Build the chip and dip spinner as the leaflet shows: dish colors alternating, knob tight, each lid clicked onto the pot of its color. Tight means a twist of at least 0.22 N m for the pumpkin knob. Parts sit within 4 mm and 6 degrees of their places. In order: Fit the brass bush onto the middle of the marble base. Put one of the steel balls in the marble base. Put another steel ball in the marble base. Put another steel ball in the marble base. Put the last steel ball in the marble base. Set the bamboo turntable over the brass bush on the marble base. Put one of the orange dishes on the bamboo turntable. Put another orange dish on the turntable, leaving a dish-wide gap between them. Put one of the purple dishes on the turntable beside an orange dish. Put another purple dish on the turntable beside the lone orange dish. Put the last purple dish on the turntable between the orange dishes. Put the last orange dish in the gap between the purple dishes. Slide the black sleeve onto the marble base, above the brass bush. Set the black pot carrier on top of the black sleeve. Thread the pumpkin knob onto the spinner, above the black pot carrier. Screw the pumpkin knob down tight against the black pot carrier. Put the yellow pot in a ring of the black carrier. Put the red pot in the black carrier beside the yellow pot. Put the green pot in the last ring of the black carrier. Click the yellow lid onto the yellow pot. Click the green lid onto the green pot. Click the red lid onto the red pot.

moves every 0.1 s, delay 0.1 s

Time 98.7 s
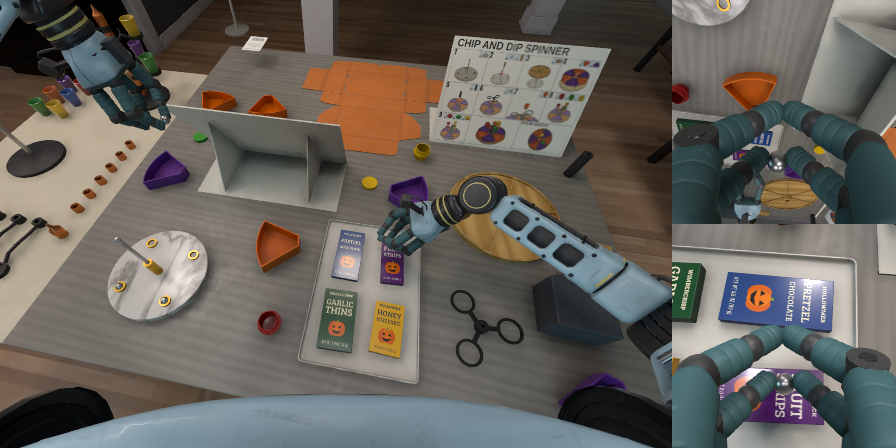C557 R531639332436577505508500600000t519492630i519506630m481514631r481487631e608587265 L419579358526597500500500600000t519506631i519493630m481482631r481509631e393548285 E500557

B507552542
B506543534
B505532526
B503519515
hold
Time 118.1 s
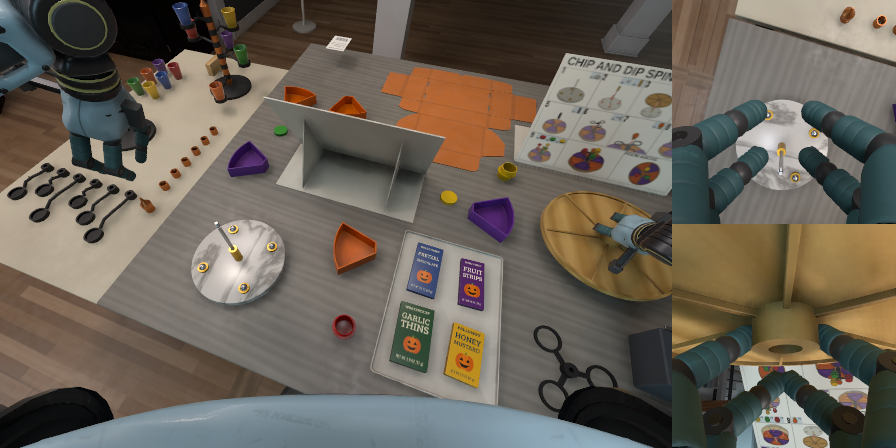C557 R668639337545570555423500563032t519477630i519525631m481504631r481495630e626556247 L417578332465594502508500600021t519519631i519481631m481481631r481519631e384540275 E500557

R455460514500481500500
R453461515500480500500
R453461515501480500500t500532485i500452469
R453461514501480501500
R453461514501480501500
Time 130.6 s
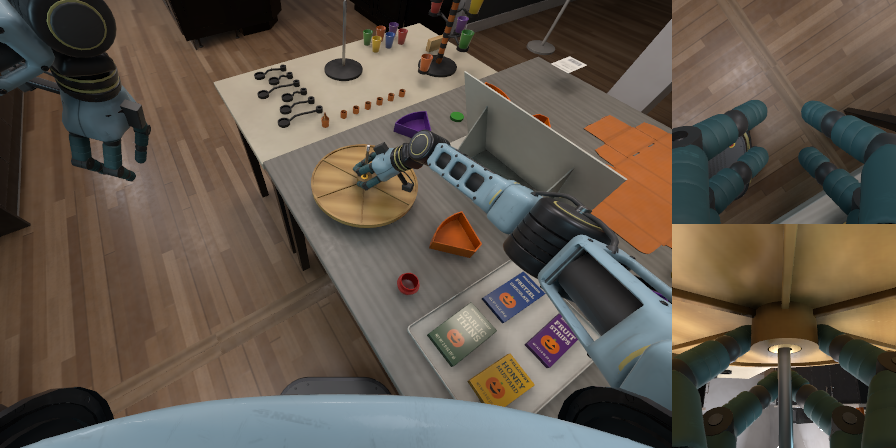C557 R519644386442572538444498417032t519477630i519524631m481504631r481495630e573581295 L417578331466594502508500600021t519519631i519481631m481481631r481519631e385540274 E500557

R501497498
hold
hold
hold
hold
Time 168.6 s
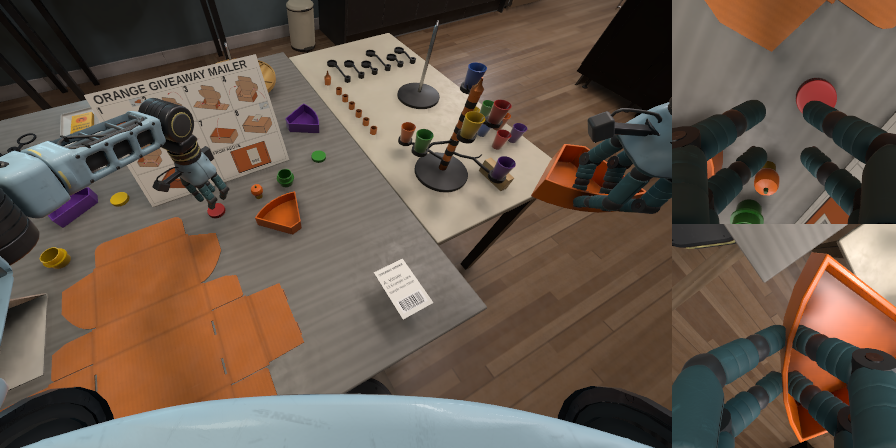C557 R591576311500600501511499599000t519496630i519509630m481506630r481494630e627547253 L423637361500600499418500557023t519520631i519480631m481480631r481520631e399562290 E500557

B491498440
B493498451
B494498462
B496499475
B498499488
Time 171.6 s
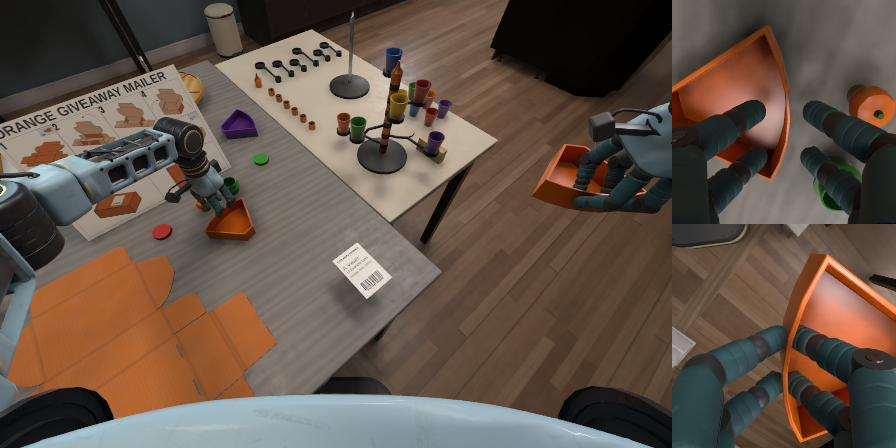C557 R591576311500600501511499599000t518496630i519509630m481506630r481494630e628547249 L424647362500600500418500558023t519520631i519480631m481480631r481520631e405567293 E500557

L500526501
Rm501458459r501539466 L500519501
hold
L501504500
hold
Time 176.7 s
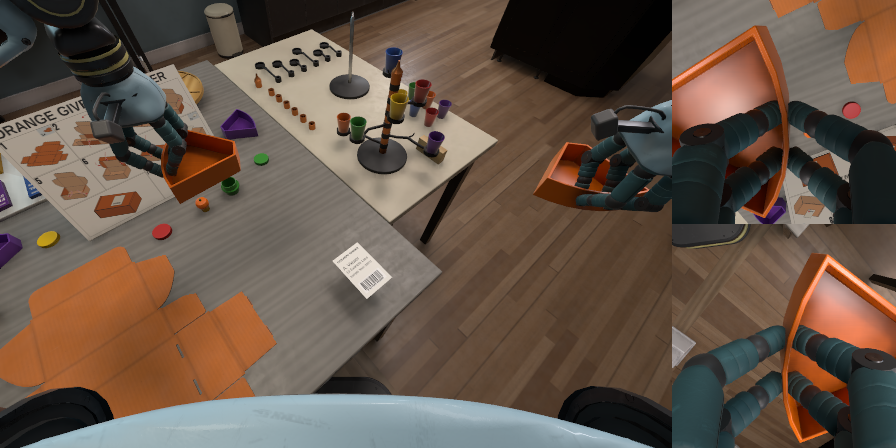C557 R591575311500600501511499599000t518496630i519509630m481506630r481494630e628547249 L436576330500600499403500476000t519507629i519495631m481494630r481507631e386542278 E500557

hold
hold
Rt500527482m500457457
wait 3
B498501499
B494503499
B489506498
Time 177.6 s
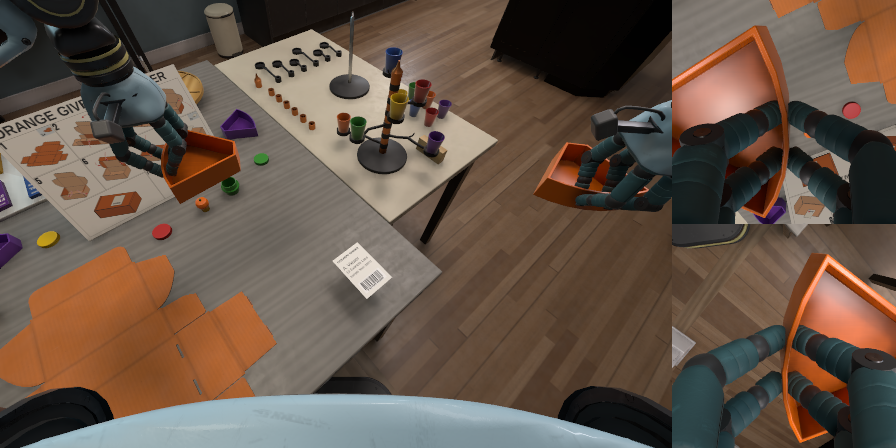C557 R592575311500600501511499599000t519496630i519509630m481506630r481494630e628547249 L436576330500600499403500476000t519507629i519495631m481494630r481507631e386542277 E500557

B485509498
L499498497501500499500 B481511497
B477513497
B473515496
L499499497 B470518496
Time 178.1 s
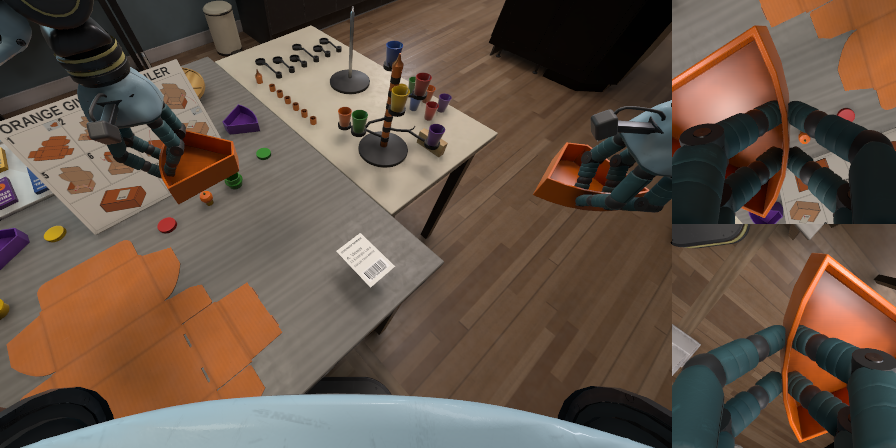C557 R591575310499600500511500599000t519496630i519509630m481506630r481494630e627547247 L435576329501600499403500476000t519507629i519495631m481494630r481507631e384542275 E500557

B466520495
B463522495
B459523494
B456525494
B453527493
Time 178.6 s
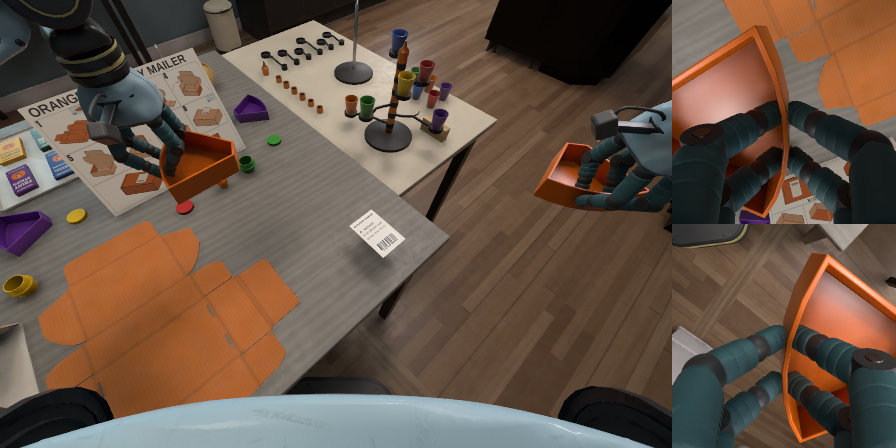C557 R591575310499600500511500599000t519496630i519509630m481506630r481494630e627547247 L435576329501600499403501476000t519507629i519495631m481494630r481507631e384542275 E500557

B450529492
Lt499474482m500540462r500458461 B447530492
B445532492
B443533492
B440535491
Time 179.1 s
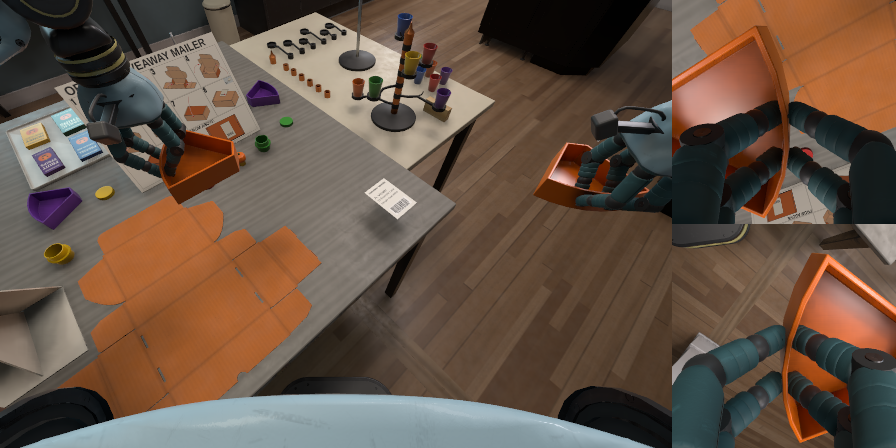C557 R591575311499600500511500599000t519496630i519509630m481506630r481494630e627547248 L435576329501600499403501476000t518507629i519495631m481494630r481507631e384542276 E500557

B438536491
B436537490
B435537490
B433538490
B432539491
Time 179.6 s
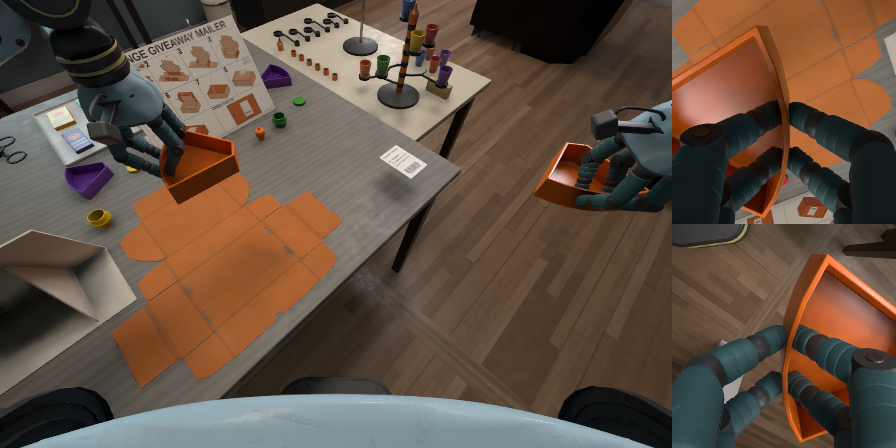C557 R591575311499600501511500599000t519496630i519509630m481506630r481494630e627547248 L435576329501600499403501476000t518507629i519495631m481494630r481507630e385542276 E500557

B432540490
B432540490
B431540490
Rt499526482i501459464m501457456r501538468 B430540490
B431540489
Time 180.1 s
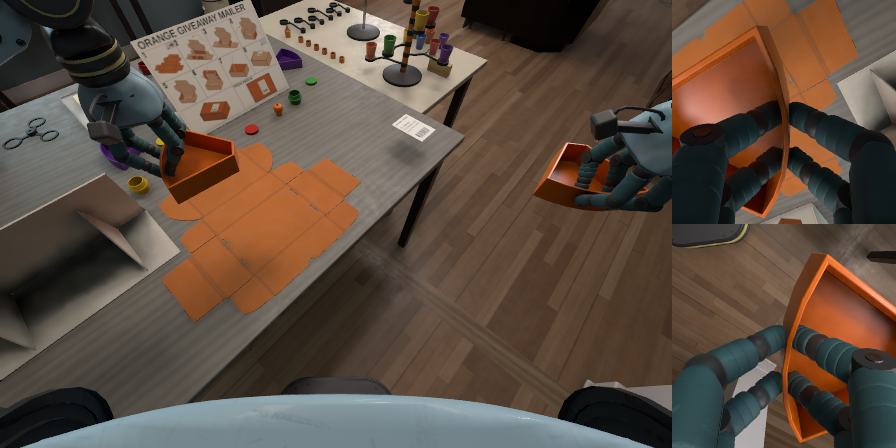C557 R591575311499600500511500599000t519496630i519509630m481506630r481494630e627547248 L435576330501600499403501476000t518507629i519495631m481494630r481507630e385542276 E500557

B431540489
B432540490
B433539491
B434538491
B435537490
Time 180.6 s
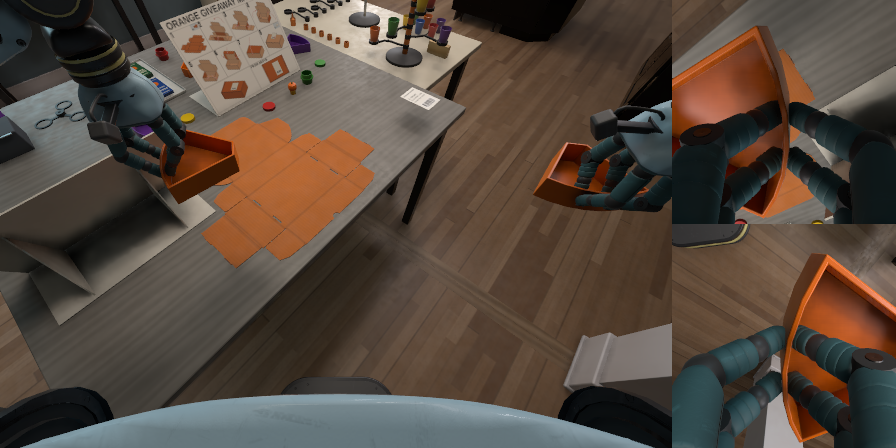C557 R591575311499600501511499599000t518496630i519509630m481506630r481494630e627547248 L435576330501600499403501476000t518507629i519495631m481494630r481507630e385542276 E500557

B437537490
B439536491
B440534492
B442533492
B445532492
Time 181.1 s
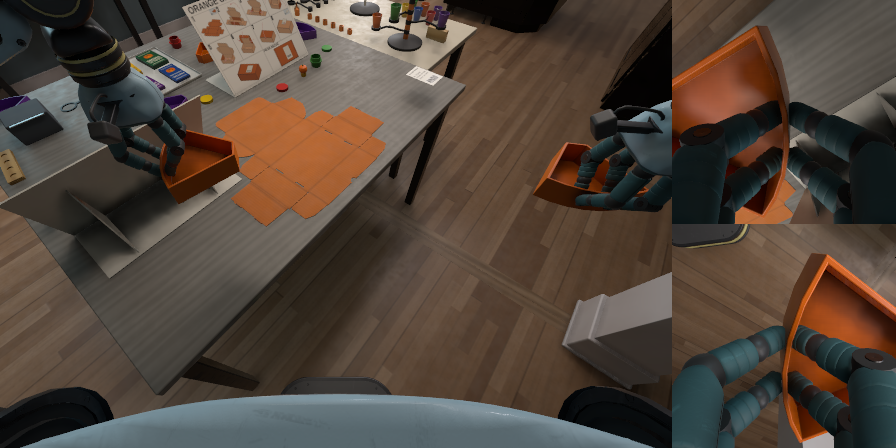C557 R591575311499600501511499599000t518496630i519509630m481506630r481494630e627547248 L435576330501600499403501476000t518507629i519495631m481494630r481507630e385542276 E500557

B448530492
B451528492
B454527493
Lt501474483 B457525494
B460523494
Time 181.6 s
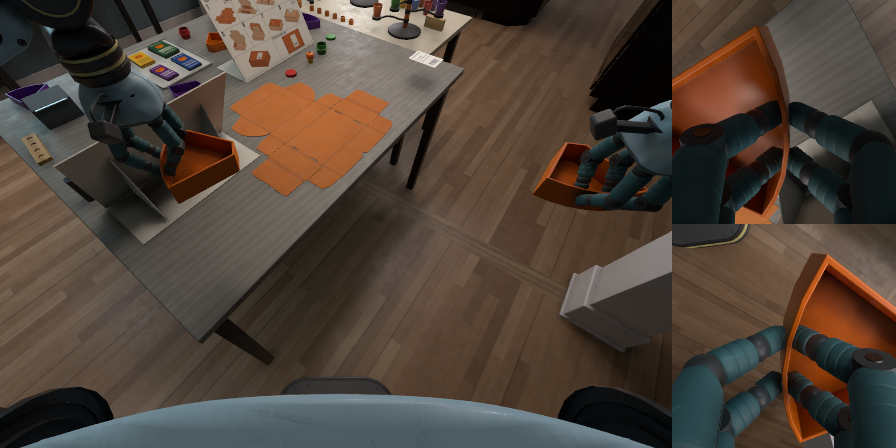C557 R591575311499600501511499599000t518496630i519509630m481506630r481494630e627547249 L435576330501600499403501476000t518507629i519495631m481494630r481507630e385542276 E500557

B464521494
B467519495
B471516496
B475514497
B479512497
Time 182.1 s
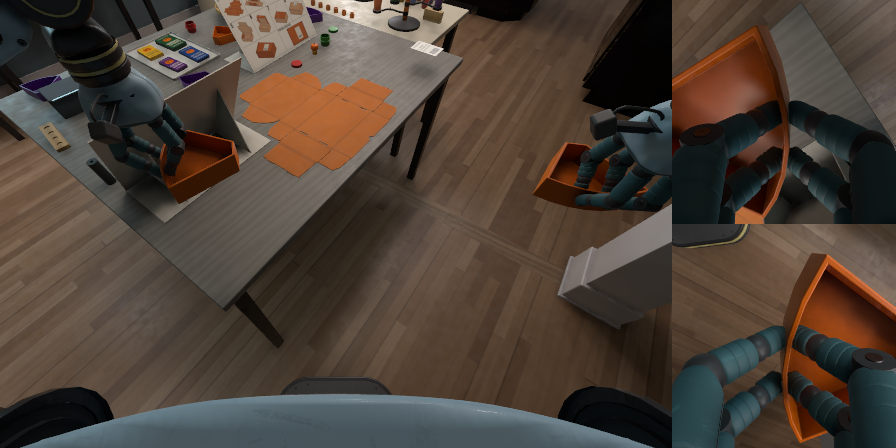C557 R591575311500600501511499599000t518496630i519509630m481506630r481494630e627547249 L435576330501600499403501476000t519507629i519495631m481494630r481507631e385542276 E500557

B482510497
B486508498
B491506499
B495503499
hold
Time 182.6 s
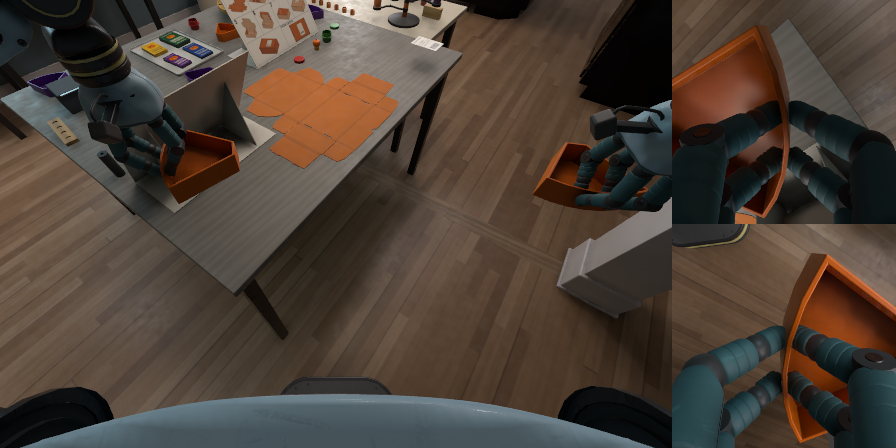C557 R591575311499600501511499599000t518496630i519509630m481506630r481494630e627547249 L435576330501600499403501476000t519507629i519495631m481494630r481507631e385542277 E500557

hold
hold
hold
hold
hold
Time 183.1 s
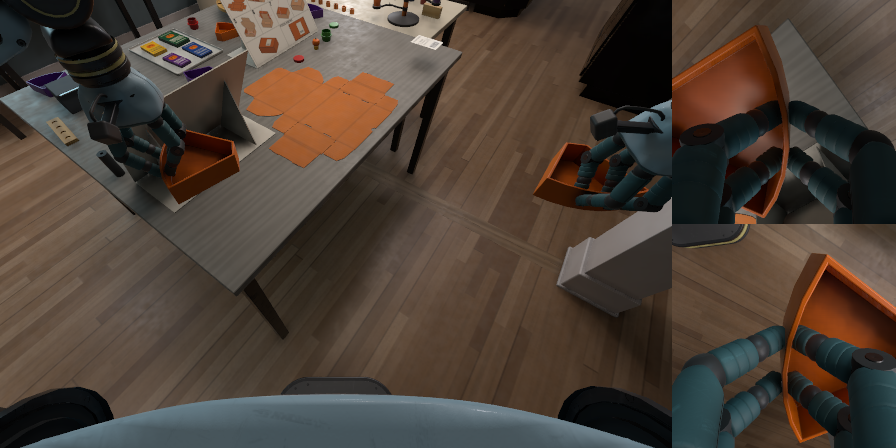C557 R591575311499600500511500599000t518496630i519509630m481506630r481494630e627547248 L435576330501600499403501476000t519507629i519495631m481494630r481507631e384542276 E500557

hold
hold
Rt500526483m500457455
B500503499
B500509496
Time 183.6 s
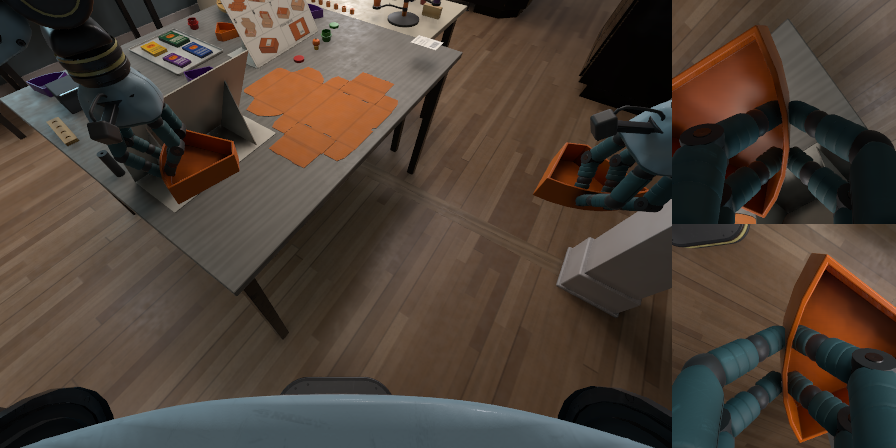C557 R591575311499600500511500599000t518496630i519509630m481506630r481494630e627547248 L435576330501600499403501476000t519507629i519495631m481494630r481507631e385542276 E500557

B500516493
B499524490
B499531488
B499538485
B500543482
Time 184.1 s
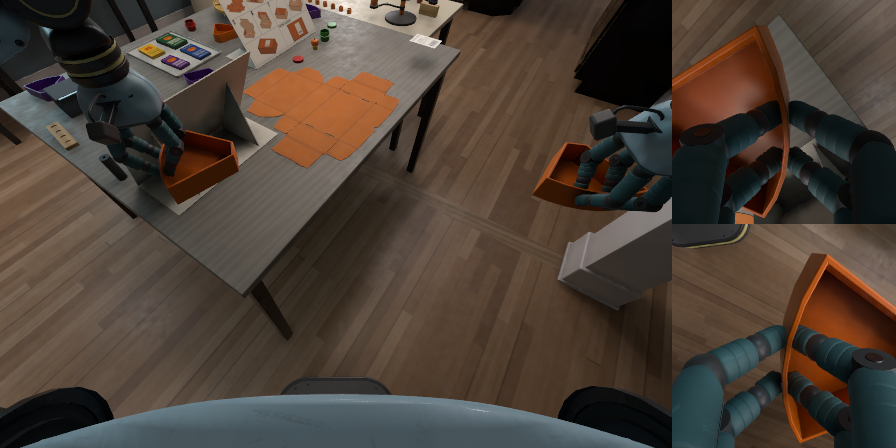C557 R590576311499600500511500599000t519496630i519509630m481506630r481494630e626547248 L435576329501600499403501476000t519507629i519495631m481494630r481507631e384542275 E500557

B500549479
B500554477
Lt499474484m500541461 B500560475
B500564474
B500567472
